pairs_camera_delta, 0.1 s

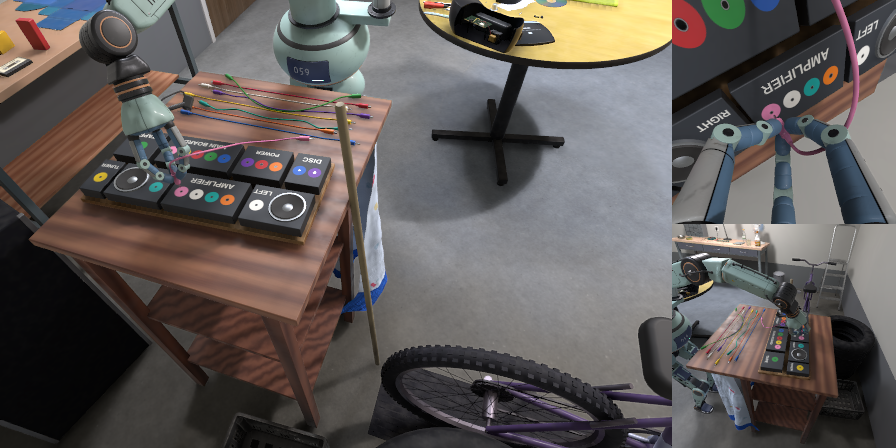R -316 -97 776, 28 88 39, 29 31 -91, 6, tips 0 -12 144, 10 4 145, -10 4 145. Base. Camera 1478, -5 -63 -77

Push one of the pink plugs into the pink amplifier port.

position x=+0 y=+0 z=+0 grip=-6 thumb thumb_x=+0 thumb_y=+11 thumb_z=-6 index index_x=-20 index_y=-10 index_z=-13 middle middle_x=+20 middle_y=-10 middle_z=-13 | base forward=+0 left=+0 turn_left=+0.0
